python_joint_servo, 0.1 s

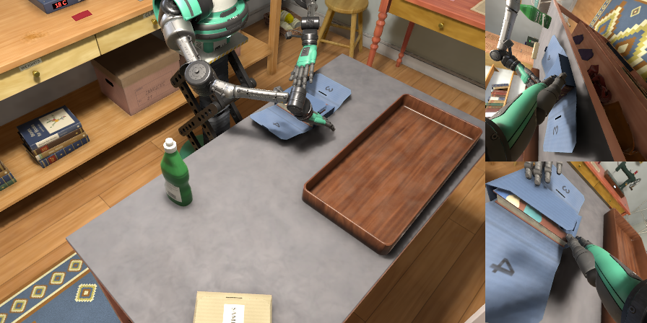R joints 70 27 -58 57 85 -78 -61, 599 -146 969, 3 -14 -99, 14 98 -14, 30, tips 56 104 74, 27 144 96, 4 154 101, -18 145 97, -40 122 85. L joints 35 59 -45 129 58 -55 -30, 423 111 981, 44 7 -90, -19 98 -2, 30, tips 55 -104 75, 27 -144 97, 5 -154 102, -17 -145 97, -40 -123 85. Torso joints 323. Base. Camera 1133 -1047 1967, -46 49 -74, 73 68 0
right.servo_j([1.226, 0.467, -1.018, 1.002, 1.489, -1.365, -1.056])
right.gripper.move(0.030)
right.move_thumb(0.056, 0.104, 0.074)
right.move_index(0.027, 0.144, 0.096)
right.move_middle(0.004, 0.154, 0.101)
right.move_ring(-0.018, 0.145, 0.097)
right.move_little(-0.040, 0.122, 0.085)
left.servo_j([0.603, 1.023, -0.778, 2.257, 1.007, -0.968, -0.516])
left.gripper.move(0.030)
left.move_thumb(0.055, -0.104, 0.075)
left.move_index(0.027, -0.144, 0.097)
left.move_middle(0.005, -0.154, 0.102)
left.move_ring(-0.017, -0.145, 0.097)
left.move_little(-0.040, -0.123, 0.085)
torso.move(0.323)
base.move(0.000, 0.000, 0.000)

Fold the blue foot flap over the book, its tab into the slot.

right.servo_j([1.226, 0.466, -1.018, 1.000, 1.490, -1.365, -1.057])
right.gripper.move(0.029)
right.move_thumb(0.055, 0.104, 0.074)
right.move_middle(0.005, 0.153, 0.102)
right.move_little(-0.040, 0.123, 0.085)
left.servo_j([0.603, 1.019, -0.786, 2.254, 0.994, -0.977, -0.515])
left.gripper.move(0.029)
left.move_thumb(0.056, -0.103, 0.074)
left.move_index(0.030, -0.142, 0.099)
left.move_middle(0.005, -0.153, 0.101)
left.move_ring(-0.018, -0.145, 0.097)
